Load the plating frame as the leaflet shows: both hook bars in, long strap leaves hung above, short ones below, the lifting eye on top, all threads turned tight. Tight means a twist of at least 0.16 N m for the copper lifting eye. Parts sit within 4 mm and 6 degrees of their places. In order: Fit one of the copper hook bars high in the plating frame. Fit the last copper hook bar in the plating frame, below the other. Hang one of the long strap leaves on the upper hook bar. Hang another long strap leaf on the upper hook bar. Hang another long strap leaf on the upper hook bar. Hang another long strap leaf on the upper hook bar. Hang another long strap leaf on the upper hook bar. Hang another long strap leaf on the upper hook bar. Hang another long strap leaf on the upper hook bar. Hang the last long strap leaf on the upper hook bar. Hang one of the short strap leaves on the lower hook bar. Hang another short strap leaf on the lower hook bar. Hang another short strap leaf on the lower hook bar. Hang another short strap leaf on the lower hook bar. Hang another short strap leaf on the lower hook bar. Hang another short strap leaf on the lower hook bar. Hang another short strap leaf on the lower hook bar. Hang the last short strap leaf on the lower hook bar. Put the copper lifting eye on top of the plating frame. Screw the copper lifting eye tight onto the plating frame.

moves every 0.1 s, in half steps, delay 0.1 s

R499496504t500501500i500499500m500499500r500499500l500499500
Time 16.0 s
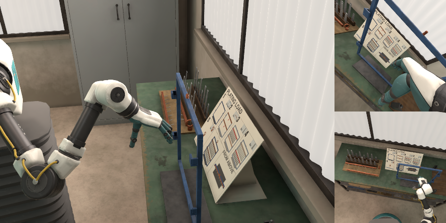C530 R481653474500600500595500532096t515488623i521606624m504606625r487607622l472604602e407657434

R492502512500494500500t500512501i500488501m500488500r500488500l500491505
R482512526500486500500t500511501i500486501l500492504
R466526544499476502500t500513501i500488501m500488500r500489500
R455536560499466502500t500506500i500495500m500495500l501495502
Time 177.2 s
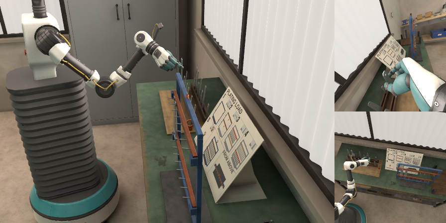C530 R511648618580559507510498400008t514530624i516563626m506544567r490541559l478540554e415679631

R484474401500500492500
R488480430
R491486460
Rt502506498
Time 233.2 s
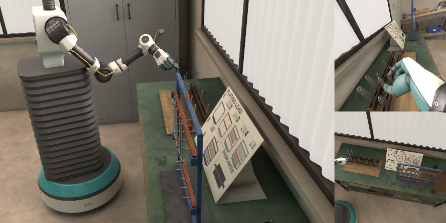C530 R508677690576565505508499400016t515525624i515569625m506544574r490540566l479539560e401686698

hold
hold
hold
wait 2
R504516495t500495500i499504500
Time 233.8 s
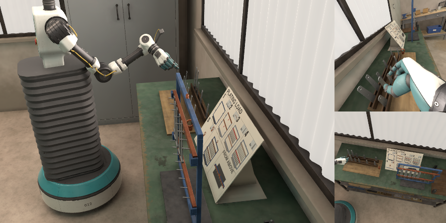C530 R508677690576565505508499400016t515525624i515569625m506544574r490540566l479539560e401686699

R512538489
R531560488i500503500
R546564493500498500500t500499500
R549556498
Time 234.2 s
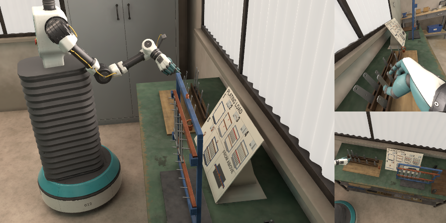C530 R512686688576565505508499400023t515520624i515573625m506544574r490540566l479539560e401687696

R539540501
R524520503500500500500
R512506502
R502500501
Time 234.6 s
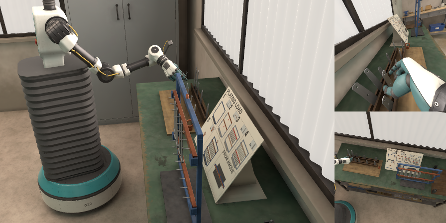C530 R520693688575566505509498400023t515520624i515573625m506544574r490540566l479539560e406684694

hold
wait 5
R499496504t500512500i500489500
hold
Rt500502500i500497500
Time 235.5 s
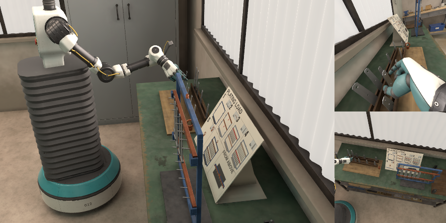C530 R520694688575566505509498400020t515523624i515571625m506544574r490540566l479539560e406684694

Rt501505499i501495499m500500498r500500499l500500498
Rm500500497r500500497
Rt501506499i500495499m500500497l501500497
Ri500496499m500500497r500500497
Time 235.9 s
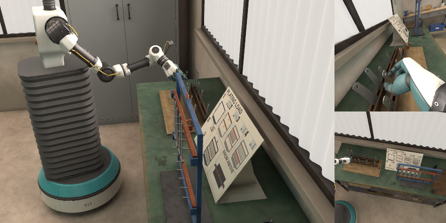C530 R520694689575566505509498400009t515530624i516564625m506544572r490540565l479539558e406684694

Rm500500497r500500497l501500497
Rt500505499m500500497
Ri500495499m500500497r500501498l500501498
hold
R494496500
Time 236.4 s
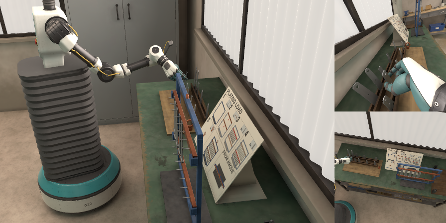C530 R520694689575566505509498400008t515530624i515564625m506544567r491541560l479539554e406684694

R485494500
R482484499500498500500
R484466499
R487438500
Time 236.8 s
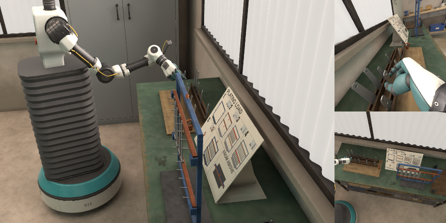C530 R518693688575566506509498400008t515530624i515564625m506544567r491541560l479540554e405685694

R489412501
R484392499
R475382499
R469378493
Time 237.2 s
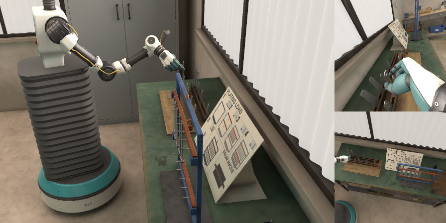C530 R516676688575566506510499400008t515530624i515564625m506544567r491541560l479540554e407683696

R467380484
R468398459499500496500
R470428426500500494500
R471454395500502492500
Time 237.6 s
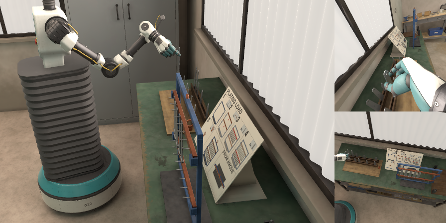C530 R510655683576564506510498400008t515530624i515564625m506544567r491541560l479540554e412679697

R470468383501500490500
R471472381501500490500
R470472383500500492500
R472470385500502492500
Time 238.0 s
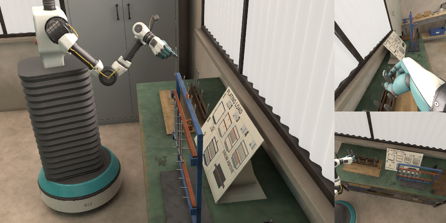C530 R505649660580560507510499400008t514530624i515564625m506544567r491541560l479540554e413682675

R473472389500500492500
R476474405500500492500
R481480432
R487486461
